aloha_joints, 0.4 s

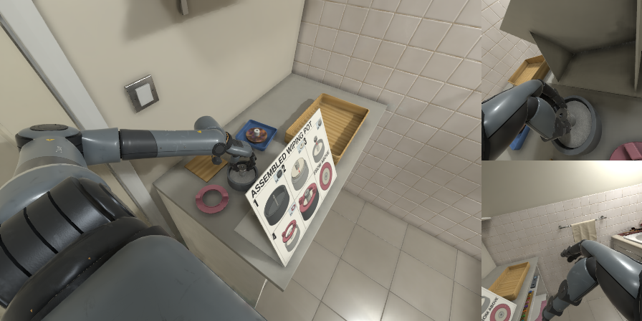R joints -21 50 32 127 -105 49 -135, 484 -295 379, 45 65 -61, 88 -44 18, 96, tips 17 -13 122, 29 106 123, 6 107 125, -18 107 121. L joints 6 75 -33 108 72 -34 -10, 508 348 73, 0 1 -100, -81 58 1, 23, tips 17 -27 123, 25 -67 124, 6 -66 123, -13 -40 61. Torso joints 743. Base. Head 38 49. Camera 111 47 694, 51 40 -76, 61 -79 0
[0.104, 1.305, -0.568, 1.887, 1.263, -0.599, -0.181, 0.24, 0.017, -0.027, 0.123, 0.025, -0.067, 0.124, 0.006, -0.066, 0.123, -0.013, -0.040, 0.061, -0.370, 0.864, 0.562, 2.216, -1.837, 0.851, -2.362, 1.00, 0.017, -0.013, 0.122, 0.029, 0.106, 0.123, 0.006, 0.107, 0.125, -0.018, 0.107, 0.121, 0.743, 0.000, 0.000, 0.000, 0.659, 0.862]

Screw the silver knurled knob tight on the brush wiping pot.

[0.351, 1.165, -0.564, 1.558, 1.814, -1.095, -1.241, 0.08, 0.018, -0.045, 0.118, 0.024, -0.057, 0.122, 0.006, -0.060, 0.121, -0.013, -0.041, 0.057, -0.368, 0.865, 0.557, 2.212, -1.838, 0.849, -2.364, 1.00, 0.017, -0.013, 0.122, 0.029, 0.106, 0.124, 0.006, 0.107, 0.125, -0.018, 0.107, 0.121, 0.744, 0.000, 0.000, 0.000, 0.659, 0.862]
